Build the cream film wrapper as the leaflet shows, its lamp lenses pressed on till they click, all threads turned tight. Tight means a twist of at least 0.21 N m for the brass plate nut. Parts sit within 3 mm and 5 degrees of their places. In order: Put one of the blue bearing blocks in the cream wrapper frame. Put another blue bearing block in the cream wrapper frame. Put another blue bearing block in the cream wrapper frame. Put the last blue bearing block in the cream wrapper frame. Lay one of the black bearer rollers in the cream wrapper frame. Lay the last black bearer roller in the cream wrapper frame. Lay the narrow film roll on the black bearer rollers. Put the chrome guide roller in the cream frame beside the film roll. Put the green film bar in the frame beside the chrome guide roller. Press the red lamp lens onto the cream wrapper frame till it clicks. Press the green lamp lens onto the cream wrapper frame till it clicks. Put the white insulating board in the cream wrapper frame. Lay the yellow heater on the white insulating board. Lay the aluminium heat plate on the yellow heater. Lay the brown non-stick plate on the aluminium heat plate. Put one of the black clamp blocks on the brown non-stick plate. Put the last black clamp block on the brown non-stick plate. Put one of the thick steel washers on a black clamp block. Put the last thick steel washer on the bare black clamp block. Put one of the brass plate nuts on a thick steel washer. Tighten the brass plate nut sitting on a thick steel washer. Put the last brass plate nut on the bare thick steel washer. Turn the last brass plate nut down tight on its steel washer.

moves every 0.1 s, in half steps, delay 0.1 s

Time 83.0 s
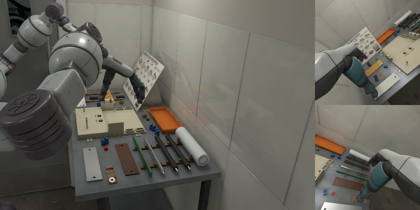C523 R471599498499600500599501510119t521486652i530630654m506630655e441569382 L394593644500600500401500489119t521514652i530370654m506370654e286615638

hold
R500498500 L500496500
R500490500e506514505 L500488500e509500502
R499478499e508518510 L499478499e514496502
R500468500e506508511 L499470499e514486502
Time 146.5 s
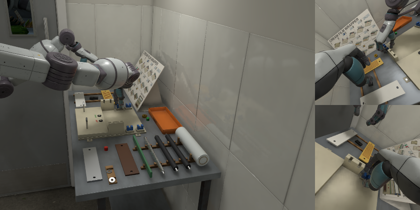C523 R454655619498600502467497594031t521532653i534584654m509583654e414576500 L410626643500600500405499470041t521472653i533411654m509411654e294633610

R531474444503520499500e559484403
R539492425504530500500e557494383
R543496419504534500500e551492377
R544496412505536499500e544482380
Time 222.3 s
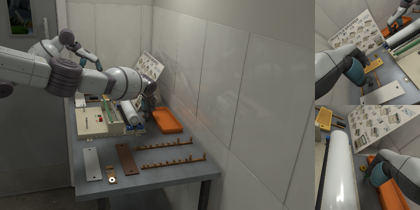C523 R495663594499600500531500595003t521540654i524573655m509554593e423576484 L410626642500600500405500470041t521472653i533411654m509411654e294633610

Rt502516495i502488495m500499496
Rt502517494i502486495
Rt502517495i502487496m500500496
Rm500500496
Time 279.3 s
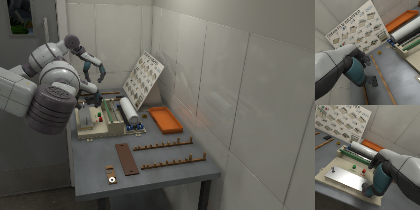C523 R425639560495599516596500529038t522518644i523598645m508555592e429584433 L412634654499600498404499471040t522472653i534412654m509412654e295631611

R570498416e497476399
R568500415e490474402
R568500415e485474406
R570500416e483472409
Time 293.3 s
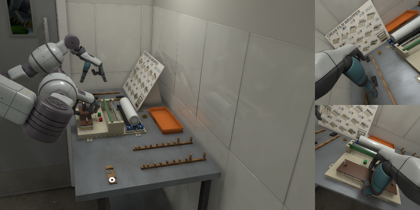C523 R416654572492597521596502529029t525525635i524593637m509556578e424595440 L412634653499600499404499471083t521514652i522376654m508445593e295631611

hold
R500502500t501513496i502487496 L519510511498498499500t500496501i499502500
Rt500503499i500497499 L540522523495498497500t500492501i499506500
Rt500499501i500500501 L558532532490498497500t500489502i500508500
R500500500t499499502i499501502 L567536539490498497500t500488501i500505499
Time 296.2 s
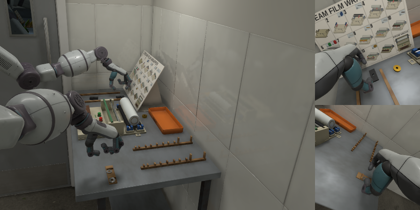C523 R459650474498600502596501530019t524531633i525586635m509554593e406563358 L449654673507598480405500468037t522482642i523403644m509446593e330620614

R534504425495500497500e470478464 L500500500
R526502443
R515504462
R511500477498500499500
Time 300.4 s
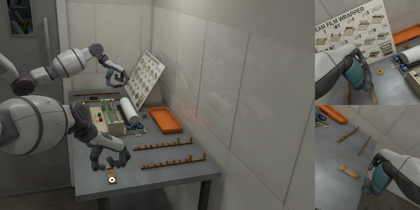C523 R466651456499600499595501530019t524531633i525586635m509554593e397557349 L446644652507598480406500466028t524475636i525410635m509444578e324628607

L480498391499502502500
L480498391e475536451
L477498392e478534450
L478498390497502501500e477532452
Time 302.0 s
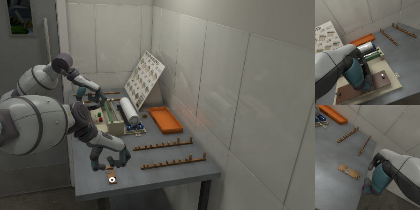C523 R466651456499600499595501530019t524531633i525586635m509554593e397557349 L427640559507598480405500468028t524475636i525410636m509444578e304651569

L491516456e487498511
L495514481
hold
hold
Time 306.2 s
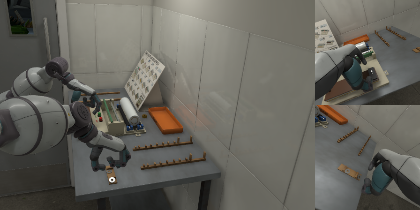C523 R466651456499600499595501530019t524531633i525586635m509554593e397557349 L424641554508596473404500471034t522479642i523405644m509445581e297650573

L487490597506504501500t500502500i500498500m500500507
L487498601506504501500m500500507
L487500601508504502500m500501506
L487500601508504502500
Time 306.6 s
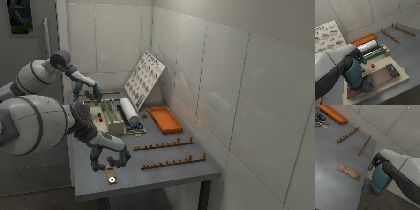C523 R466651456499600499595501530019t524531633i525586635m509554593e397557349 L421639575507597477403500474037t522482643i523403644m509445590e295646586

L488498600508504502500
L488498600508504502500
L487500601508504502500
L485500600506504501500e480474542
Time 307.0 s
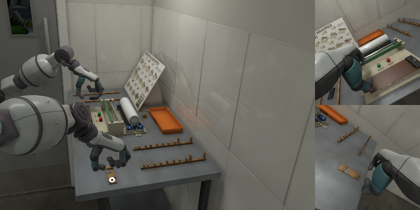C523 R466651456499600499595501530019t524531633i525586635m509554593e397557349 L418639597504598483403500477037t522482643i523403644m509446592e291640599

L486500599507504500500e482476538
L486500599509504501500e483472541
L487500601508504502500e485470542
L487498601508504502500e488468540
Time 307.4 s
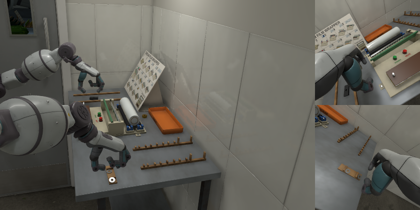C523 R466651456499600499595501530019t524531633i525586635m509554593e397557349 L415639619503599488402501481037t522482643i523403644m509446592e286634608

L486500599508504502500e489470538
L488498600509504501500
L488500600509504501500
L488506600509504501500
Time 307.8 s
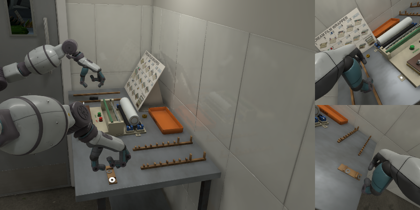C523 R466651456499600499595501530019t524531633i525586635m509554593e397557349 L412639642501600494401500484037t522482643i523403644m509446592e284627617

L488518592508504502500
L489542570506502501500
L494562543
L498564520e497518482
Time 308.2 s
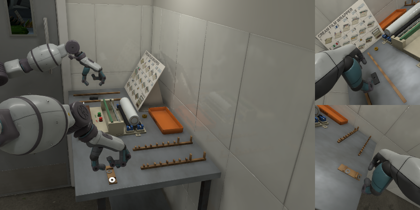C523 R466651456499600499595501530019t524531633i525586635m509554593e397557349 L410646660500600498401500487037t522482643i523403644m509446592e283622622

L501546505e499518481
L501524498
L498508499
hold
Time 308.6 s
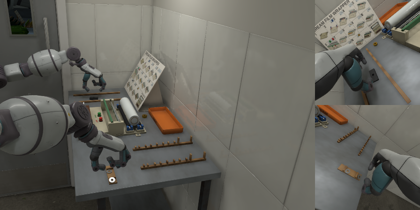C523 R466651456499600499595501530019t524531633i525586635m509554593e397557349 L410654661500600499401500487037t522482643i523403644m509446592e283624619

hold
L498518496
L497538494
L497540494
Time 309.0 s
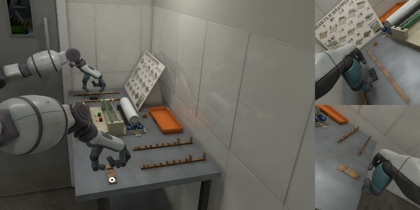C523 R466651456499600499595501530019t524531633i525586635m509554593e397557349 L409657661500600499401500487037t522482643i523403644m509446592e282625619

L499530495
L499526497
L500524500
L500522500
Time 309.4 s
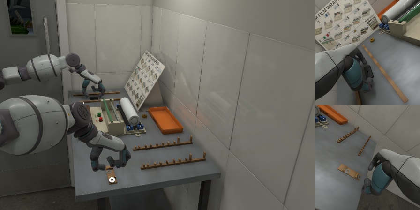C523 R466651456499600499595501530019t524531633i525586635m509554593e397557349 L409664660500600499401500487037t522482643i523403644m509446592e281627616

L500522500t501498497i500501497
L500518500t502495492i502504492
L500518500t502495492i502504492
L500514500t501496494i501504495
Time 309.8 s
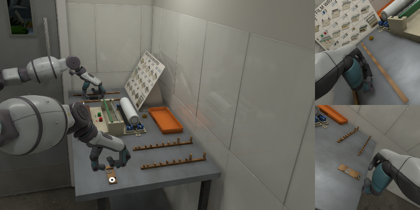C523 R466651456499600499595501530019t524531633i525586635m509554593e397557349 L409668660500600499401500487032t523478637i524406638m509446592e281628615

Lt500500501i499500500
L500500500t499496502i500505500m500500499
Lt500490501i501510499m500501496
L500500500t500486498i502514496
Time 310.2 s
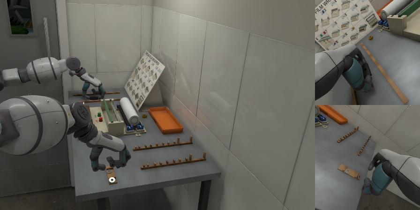C523 R466651456499600499595501530019t524531633i525586635m509554593e397557349 L409668660500600499401500487029t524476636i524408636m509446592e281628615

L500498500t501486498m500500496
Lt501487496i502513495m500500496
L500498500m500500496
L500496500m500500496
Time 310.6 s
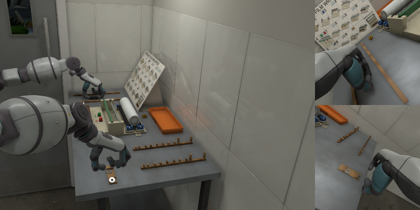C523 R466651456499600499595501530019t524531633i525586635m509554593e397557349 L409668660500600499401500487027t523475636i525409636m509446586e281628615

Lm500500496
hold
Lt502486495i502513495m500500497
Lt502486494m500499497
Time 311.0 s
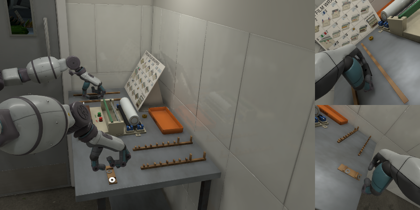C523 R466651456499600499595501530019t524531633i525586635m509554593e397557349 L409667660500600499401500487027t523475636i525410635m509446582e281628615

hold
L500496500
L500470500
L500446493
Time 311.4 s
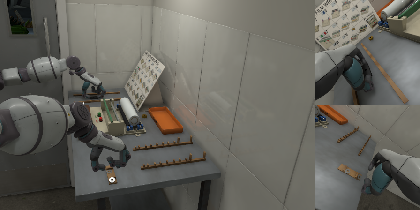C523 R466651456499600499595501530019t524531633i525586635m509554593e397557349 L409667659500600499401500487028t524475635i525410635m509445579e281628615

L501444459500498500500
L502458425500494500500e493516480
L503468407499492502500e495526469
L503472404499492502500e498524468
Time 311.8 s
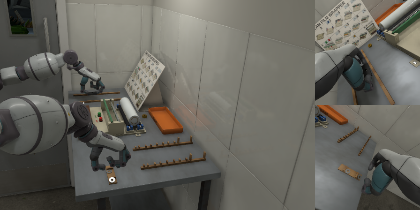C523 R466651456499600499595501530019t524531633i525586635m509554593e397557349 L409656649500600499401500484028t524475635i525410635m509445579e279628615

L503476404500494500500e499522469
L503476404500494500500e502522469
L501476403499492502500e507524467
L503474404499492502500e513524466
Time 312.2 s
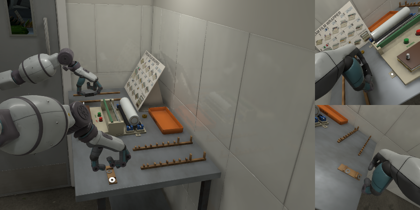C523 R466651456499600499595501530019t524531633i525586635m509554593e397557349 L410650628500600499402500478028t524475635i525410635m509445579e279633608

L503476404499492502500
L503476404500494500500
L503478407500492500500
L502484413499492502500
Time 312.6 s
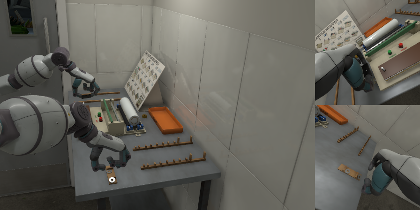C523 R466651456499600499595501530019t524531633i525586635m509554593e397557349 L410644607501600499404500472028t524475635i525410635m509445579e282638600

L502496437499496502500
L502508462
L500508484
hold
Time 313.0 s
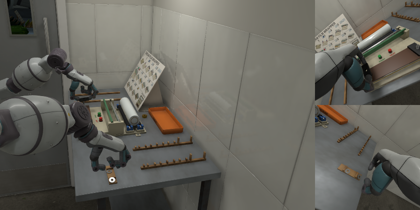C523 R466651456499600499595501530019t524531633i525586635m509554593e397557349 L411644594500600499405500469028t524475635i525410635m509445579e285642594

L500502500
hold
hold
hold
L499500502492502498500
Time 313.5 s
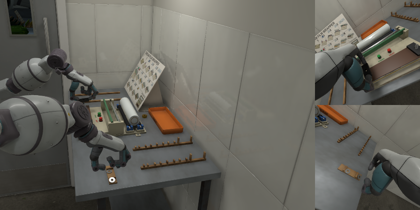C523 R466651456499600499595501530019t524531633i525586635m509554593e397557349 L411644594500600499405500469028t524475635i525410635m509445579e285642594

L497502505478504494500
L496504507470506492500
L496504507467506490500
L497504505475506492500
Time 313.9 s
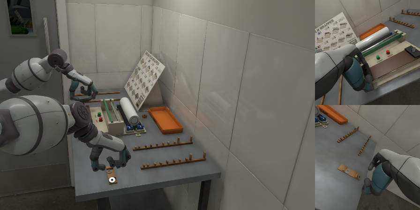C523 R466651456499600499595501530019t524531633i525586635m509554593e397557349 L410645594503599486404499472028t524475635i525410635m509445579e282643592

L498508503
L499510502497500498500
L500510500
L501510498
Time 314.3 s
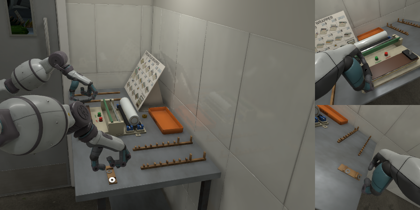C523 R466651456499600499595501530019t524531633i525586635m509554593e397557349 L410646595506596474403500475028t524475635i525410635m509445579e280643591

L501510498
L500512500
L500512500
L500512500
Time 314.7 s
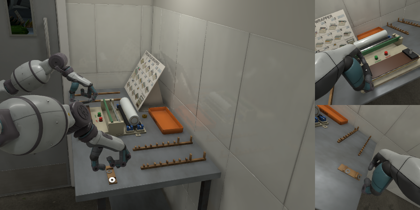C523 R466651456499600499595501530019t524531633i525586635m509554593e397557349 L410648594507596474403500475028t525476635i525410635m509445579e279643590

L500512500
L500512500t500485494i502512497m500499499
L500512500
L500510500
